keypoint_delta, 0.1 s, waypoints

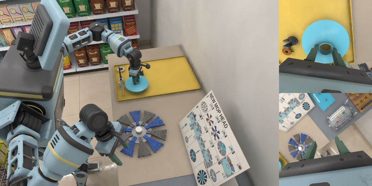R -102 716 372, 33 94 -11, -31 0 -95, 60. L -74 1003 1066, 0 100 0, -39 0 -92, 47. Base. Camera 1073, -4 73 69, 100 5 0

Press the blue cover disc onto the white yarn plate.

R500500499499501501499500501 L518486484500500506496501492 B500500500
